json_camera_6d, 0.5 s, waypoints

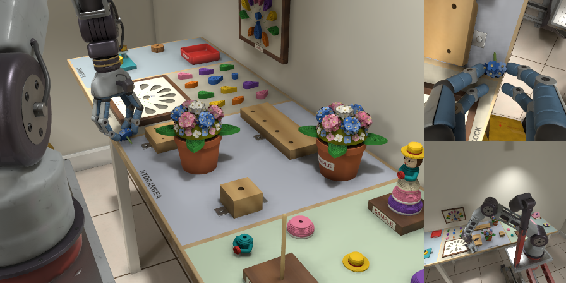R -214 -26 1215, 13 92 38, -75 34 -57, 29, tips 18 -22 146, 18 23 147, -18 18 146, -18 -19 145. Base. Camera 585, -4 -87 -48
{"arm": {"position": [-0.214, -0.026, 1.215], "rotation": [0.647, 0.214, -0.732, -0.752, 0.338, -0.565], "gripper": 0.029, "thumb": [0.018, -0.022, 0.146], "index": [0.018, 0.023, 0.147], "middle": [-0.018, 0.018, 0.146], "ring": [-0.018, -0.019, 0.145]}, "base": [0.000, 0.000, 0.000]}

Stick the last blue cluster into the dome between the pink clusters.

{"arm": {"position": [-0.182, -0.102, 1.164], "rotation": [0.365, 0.391, -0.845, -0.920, 0.289, -0.263], "gripper": 0.014, "thumb": [0.018, -0.018, 0.145], "index": [0.018, 0.018, 0.146], "middle": [-0.018, 0.017, 0.145], "ring": [-0.018, -0.019, 0.145]}, "base": [0.000, 0.000, 0.000]}
